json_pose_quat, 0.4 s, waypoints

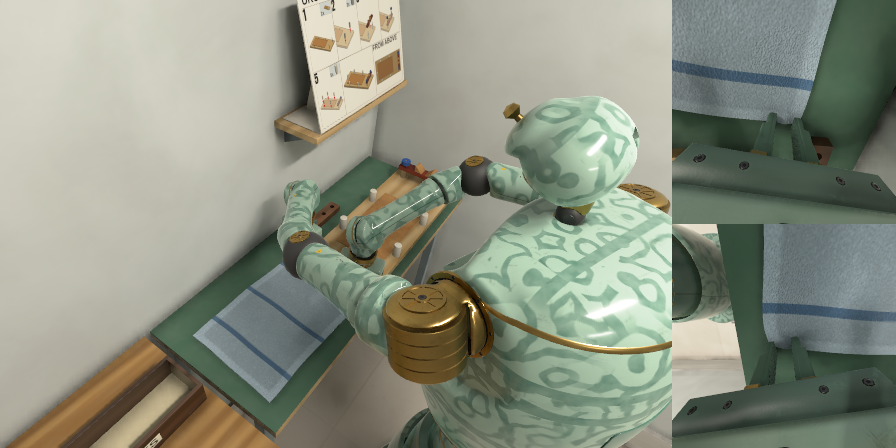R 415 64 15, 0 1 -100, 81 59 1, 21. L 601 128 15, 0 1 -100, 96 27 0, 22. Base. Camera -127 533 882, 61 -43 -67, -53 -84 6
{"right": {"position": [0.415, 0.064, 0.015], "rotation": [0.001, -0.454, -0.891, -0.005], "gripper": 0.021}, "left": {"position": [0.601, 0.128, 0.015], "rotation": [0.004, -0.604, -0.797, -0.003], "gripper": 0.022}, "base": [0.000, 0.000, 0.000]}

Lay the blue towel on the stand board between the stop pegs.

{"right": {"position": [0.422, 0.069, 0.012], "rotation": [0.002, -0.454, -0.891, -0.002], "gripper": 0.007}, "left": {"position": [0.593, 0.126, 0.012], "rotation": [0.003, -0.605, -0.797, -0.002], "gripper": 0.007}}
